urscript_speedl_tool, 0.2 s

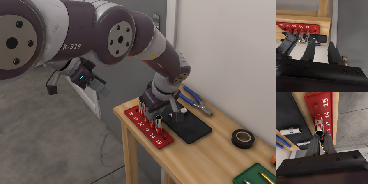R 29 545 622, -20 93 32, -84 1 -55, 17. L -124 494 694, 59 77 25, -38 0 92, 36. Camera 607, -2 60 80, 100 3 0

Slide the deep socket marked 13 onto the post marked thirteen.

speedl(in_tool([0.000, -0.002, 0.001, 0.00, 0.00, 0.00]), a=5) # right
rq_move(170) # right
speedl(in_tool([0.000, 0.000, 0.000, 0.00, 0.00, 0.00]), a=5) # left
rq_move(156) # left
